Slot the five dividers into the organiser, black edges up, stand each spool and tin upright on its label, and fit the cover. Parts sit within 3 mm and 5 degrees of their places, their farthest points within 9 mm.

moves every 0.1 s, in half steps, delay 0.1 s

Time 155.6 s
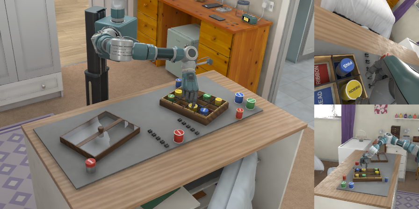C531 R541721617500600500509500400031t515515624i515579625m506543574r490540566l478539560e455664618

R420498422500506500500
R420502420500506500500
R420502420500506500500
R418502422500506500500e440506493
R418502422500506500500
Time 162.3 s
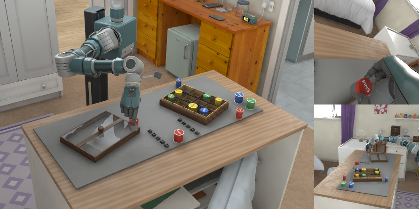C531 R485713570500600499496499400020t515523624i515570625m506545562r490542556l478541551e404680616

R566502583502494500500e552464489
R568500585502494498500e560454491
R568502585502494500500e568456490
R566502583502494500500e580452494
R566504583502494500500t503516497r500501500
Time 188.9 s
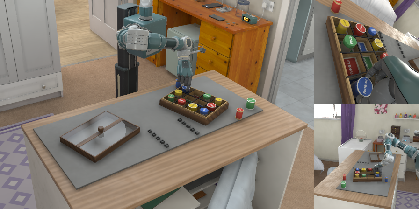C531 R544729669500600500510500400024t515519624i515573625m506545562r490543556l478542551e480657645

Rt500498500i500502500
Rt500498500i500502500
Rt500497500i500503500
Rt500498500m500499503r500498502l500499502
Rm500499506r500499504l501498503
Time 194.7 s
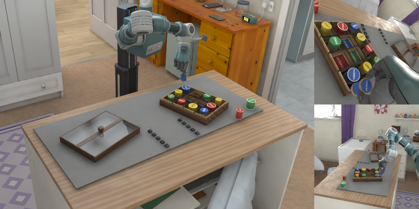C531 R543714674500600501484501401016t515525624i515568625m506545562r490542556l478541552e482643652

R546500399e486518486
R546500401
R544502403496500500500
R538502413
R534502427
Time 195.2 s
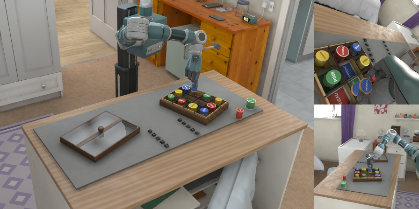C531 R554714647499600501484500401016t515525624i515568625m506545562r490543556l478542551e481648649

R525506451
R513512472
R506510490
hold
R500500504
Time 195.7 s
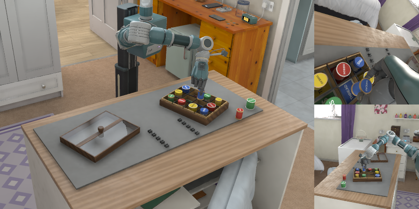C531 R559716636500600500484500401016t515525624i515568625m506545562r490543556l478542551e482650648

hold
Rt500516496
hold
hold
hold
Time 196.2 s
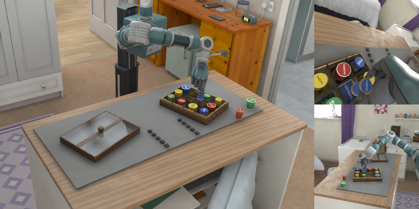C531 R559716636500600500484500401016t514525624i515568625m506545562r490543556l478542551e483650648

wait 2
R500512502
R502526502
R502536502502500500500
R500538502
R498534502
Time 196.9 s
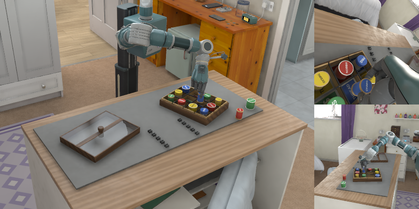C531 R559722636500600501484501401016t514525624i515568625m506545562r490543556l478542551e484653647

R498530504
R500522504
R500516504t501512497i502489497
Rt500504499i501496499
Rt500499500i500501500
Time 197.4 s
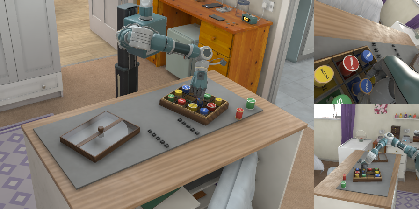C531 R559729636500600501484501401016t514525624i515568625m506545562r490543556l478542551e485656646

Rt500499500i500501500
R500498502t500498500i500501500
Rt500498500i500502500
hold
Rm500499502r500499502l500499501
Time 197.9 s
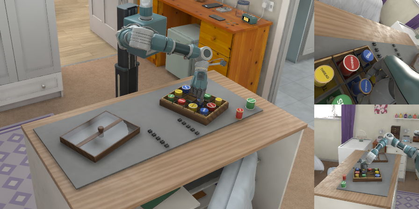C531 R559729636500600501484501401021t514522624i515571625m506545563r490543556l478542551e485656646

Rm500499506r500498504l500499503
Rt501499500m500500507r500496505l500499504
Ri500501500m500500506r500499506l501498506
Rm500500505r500500504
Rm500500502r500501503l500500502
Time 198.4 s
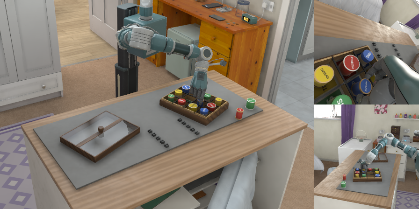C531 R559729636500600501484501401022t515521624i515573625m506544572r490541563l478539558e485656646

Rm500500502r500500502l500500502
Rm500500502r500500502
R500496504t500497500i500503500
R500484504500498500500t500496500i500504500
R504472502500496500500i500503500
R520466494500492500500l501500500e504484508
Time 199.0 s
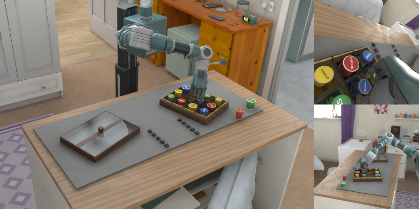C531 R559726636500600501486501401027t515518624i515576625m506544574r490541565l478539559e484655646

R540468487500484500500
R564476479498478500500
R579486472498474500500
R589494468500470500500
R593498466500468500500
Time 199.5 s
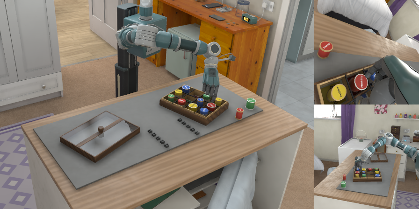C531 R576721629499600501506501400028t515517624i515576625m506544574r490541566l479539559e493655649

R593498466498468498500
R591498468498470498500
R579500472498474498500
R567502476498478498500
R554504483498482498500
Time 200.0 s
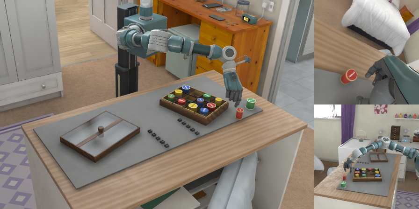C531 R598721620499600500530501405028t515517624i515576625m506544574r490541566l479539559e508663654

R540504489500486498500
R522502496
R506500500
hold
hold
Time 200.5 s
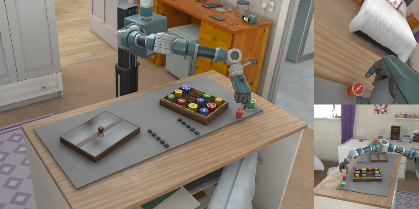C531 R604722618500600500536501407028t515517624i515576625m506544574r490541566l479539559e512666656

R500518504498500498500t500502500i500498500
R500536506t501507499i501493499m500500499r500500499l500500499
R500542504t500502500i500498500m499500500r500499500l500499500
R500534502t500507499i500493499m500500499r500500499l500500499
R498520504t499498501i499502501m500500501r500500501l500500501
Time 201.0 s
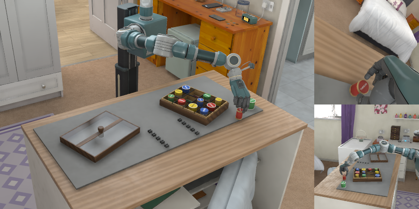C531 R604730618501600500536500407020t515522624i515572625m506544573r490540565l479539559e512669655

hold
hold
Rt500503500i500496500
Rt500506500i500493500
Rt500506500i500493500
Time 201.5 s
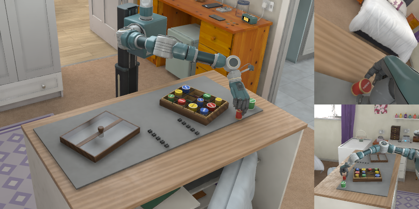C531 R604730619501600500536500407019t515523625i515570626m506544574r490540566l479539560e512669655

Rt500505500i500493500
Rt501504499i501494499
Rt501510497i502489496m500500497r500500498l500500498
Rt501516496i502484495r500500497l501500497
Rt501517495m500500497r500500497
Ri502485496m500500497r500500497l501501497
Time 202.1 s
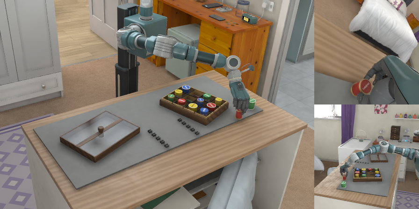C531 R604730619501600500536500407016t515525624i515567625m506544572r490540564l479539557e512669655

Rm500500497r500500497
Rt501516496m500500497r500500497l500500498
Rm500500497r500500497l500500498
hold
R500496502m500500497r500501497l500501498
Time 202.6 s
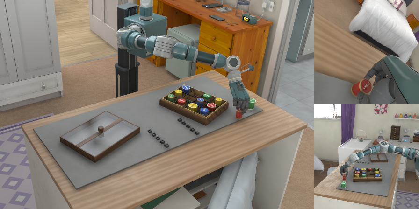C531 R604730619501600500536500407015t515525624i515567625m507544567r490540559l479540554e512669655

R500482502
R498462506
R488442514m500501498r500501499l500501499
R475434525
R451442541
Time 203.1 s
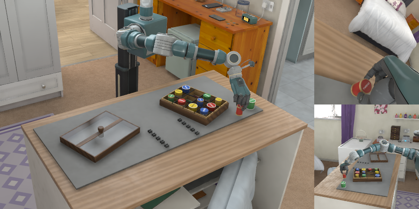C531 R602722620501600500536499407016t515525624i515567625m507545563r490542557l478541552e509663655

R429456560r499501499e436444481
R416476570500500502500e428452480
R412492576
R412500578
R412502578
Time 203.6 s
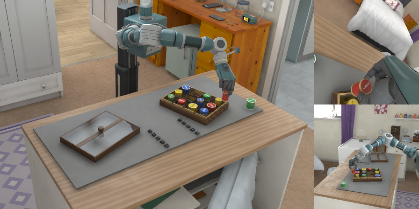C531 R583714636501600499536499407016t515525624i515567625m507545563r490543556l478542551e489652649

R412500576
R416500574
R423500566e454486497
R437504555e464488499
R457510541
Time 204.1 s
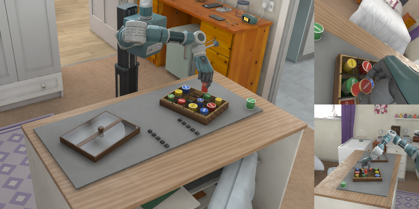C531 R561714654501600499536499407016t515525624i515567625m507545563r490543556l478542551e476648648

R473514527
R488510514
R496504506
hold
hold
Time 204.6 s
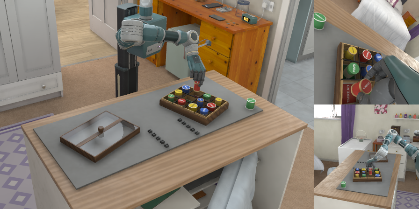C531 R556716658500600499536499407016t515525624i515567625m507545563r490543556l478542551e474648647

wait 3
R500512504
R500526506
R500536504
R500538504
R500534504
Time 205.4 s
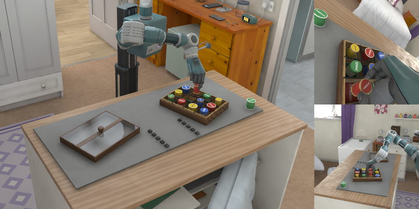C531 R556722658500600499536499407016t515525624i515567625m507545563r490543556l478542551e476651646

R498530504
R498522504
R500516504t501512497i502488497
Rt500504499i500496499
R500500502t500499500i500501500
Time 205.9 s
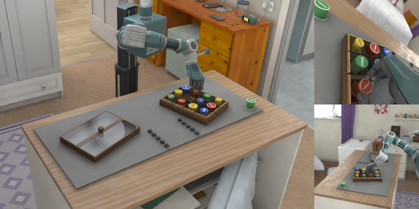C531 R556729659500600499536499407016t515525624i515568625m507545563r490543556l478542551e478654645

Rt500499500i500501500
Rt500498500i500501500
Rt500498500i500502500
Rt500498500i500502500
Rt500499500i500502500m500499502r500499502l500499501
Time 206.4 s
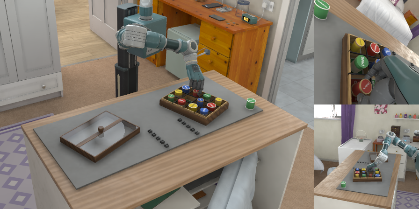C531 R556728659500600499536499407021t515522624i515571626m507545563r490543556l478542551e478654645

Rm500499506r500499504l501498503
Rl501497504
Rm500500506r500499506l501499505
Rm500500506
Rm500500502r500499505l500500503
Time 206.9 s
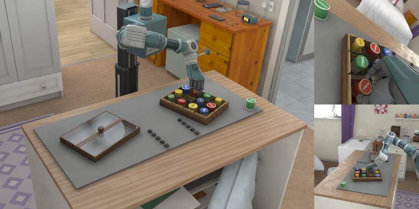C531 R556728659500600499536499407021t515521624i515572626m507544570r490541562l479539557e478654645

Rm500500502r500500502
Rm500500502r500500502l500500502
R500496504t500497500i500503500
R502484502t500492500i500508500
R508470502t500491500i500509500
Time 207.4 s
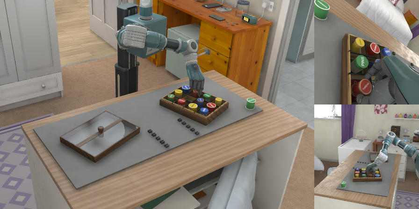C531 R557726658500600499536499407029t515516624i515578626m507544574r490540566l478539560e478653645

R528464495i500506500e512482512
R554470491500500502500
R582480486
R600490482
R608496478
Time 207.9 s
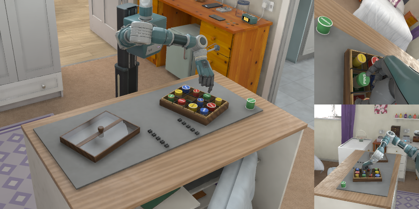C531 R572721655499600500536500407035t515512624i515582626m507544574r490540566l478539560e489651650

R610498478
R610500480
R610500480
R610500478
R608498480
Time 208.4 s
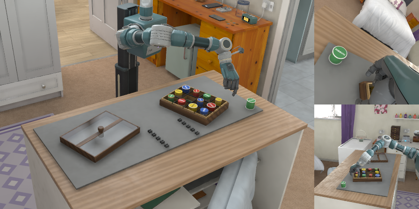C531 R602721648498600500536501407035t515512624i515582626m507544574r490540566l478539560e512658659

R596500482
R582500484
R564502487
R546504491
R524504497
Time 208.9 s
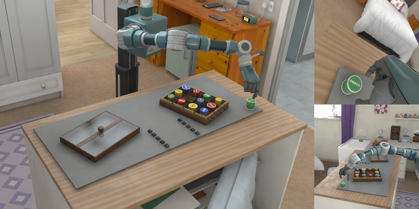C531 R622722644498600500536501407035t515512624i515582626m507544574r490540566l478539560e529668672

hold
hold
hold
R500498502500502498500
hold
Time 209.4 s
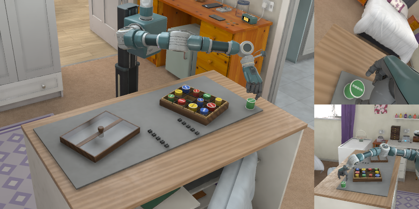C531 R623722643500600500535500406035t515512624i515582626m507544574r490540566l478539560e530669674

R500510504t500503500i500498500
R498530504t501509500i501493500m500500499r500500498l501500499e502528496
R498540502500500498500t500503500i500498500m499500500r500500499l501500500e502538490
R500540502t500498500r500500501
R500526502r500500501
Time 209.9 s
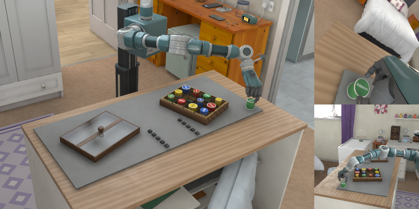C531 R623729643500600500535500406030t515516624i515579626m506544574r490540566l479539559e530674672

R498512504
hold
hold
Rt500506500i500495500
hold
Rt500505500i500494500
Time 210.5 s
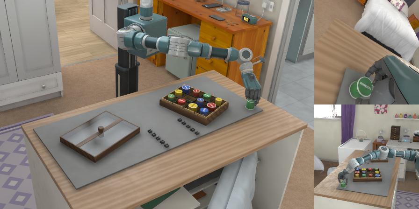C531 R623731643501600500535500406027t515518624i515576626m506544574r490540566l479539560e530675672

Rt500504500i500494500
Rt500499500i500498500
Rt500506499i500493498m501500499r500500499l500500499
Rt501512498i501488497m501500497r500500497l500500497
Rt502517497i502485497
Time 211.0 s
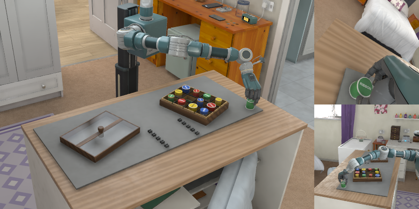C531 R623731643501600500535500406024t515519624i515573625m506543573r490540566l479539559e530675672

Rm500500497r500500497l501500497
Ri501485497m500500497r500500497
Rt501516497m500500497r500500497l501501498
Rm500500497r500500497l500500498
hold
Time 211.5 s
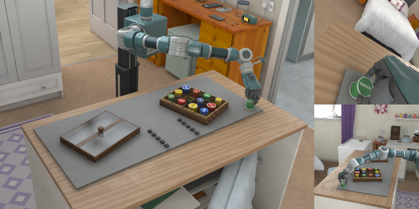C531 R623731643501600500535500406023t515520624i514572625m507544568r490540561l479540555e530675672

R498490504m500500497r500501497l500500498
R498474504
R494456504500502500500m500500497r500501498l500501498e498494500
R484440502500504500500e494486492
R462438503500508500500
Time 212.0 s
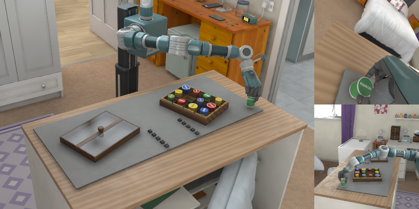C531 R622723644500600500534500406023t515520624i514572625m507544564r490541557l478540552e529672671

R436444503498508500500m500501499r500501499l500501499
R412460504500508500500
R398478504500510500500
R392492506500510502500i503484497r499501499
R392500508500510502500
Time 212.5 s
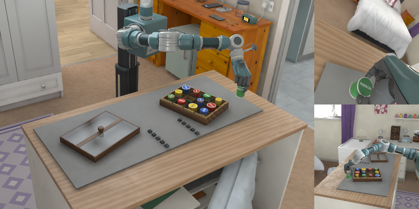C531 R603714644501600499527499404023t515520624i514572625m507545563r490542556l478541551e510662656

R392500508502510502500
R392502506502510502500e417480464
R392502506502510502500
R392502506500510502500
R394502506500508502500
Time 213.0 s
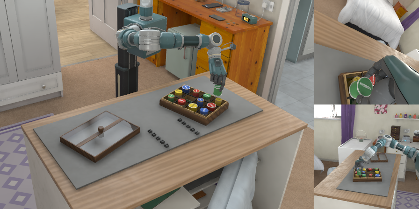C531 R574714645501600500519499402023t515520624i516572626m507545563r490543556l478541551e487658646

R396500506500508502500
R406500506502508502500
R418502508502508502500
R438506505500506504500
R460512505500504502500
